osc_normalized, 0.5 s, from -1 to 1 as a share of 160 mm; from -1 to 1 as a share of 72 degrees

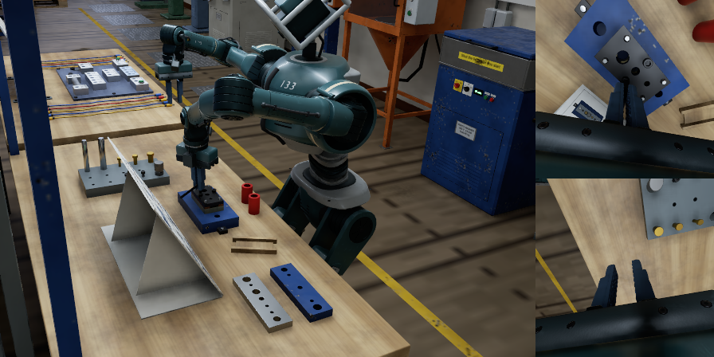R 289 -401 242, 0 0 -100, 100 0 0, 22. L 334 -45 102, -6 -4 -100, -57 82 0, 6. Base. Camera 800 1300 809, -41 -80 -43, -90 44 4

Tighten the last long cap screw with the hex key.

[0.000, 0.000, 0.000, 0.000, 0.000, 0.000, 0.60, 0.001, 0.001, 0.067, -0.002, 0.000, 0.013, 1.00, 0.000, 0.000, 0.000]
